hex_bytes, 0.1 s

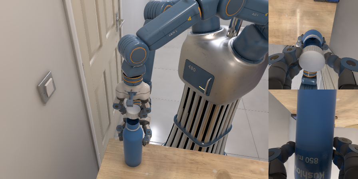R -3 674 503, -18 37 -91, 98 0 -19, 65, tips 0 -43 115, 15 44 117, -16 45 117. L -5 521 504, -1 100 -8, -100 0 5, 38, tips 0 31 115, 15 -29 117, -16 -31 117. Camera 811, 0 65 76, 100 0 0

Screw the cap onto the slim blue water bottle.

8008008008008008008FD8008008008008008008008008008367FF83180483A800CC6800800800800800800800800800
